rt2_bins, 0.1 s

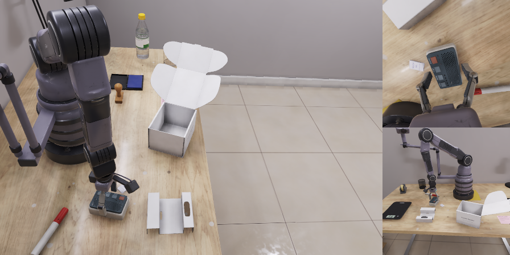R 148 -263 925, 0 0 -100, -25 -97 0, 66. Camera 278 -722 1626, 12 73 -68, 99 -8 9

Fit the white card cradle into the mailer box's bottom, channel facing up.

0 128 128 128 128 128 128 65
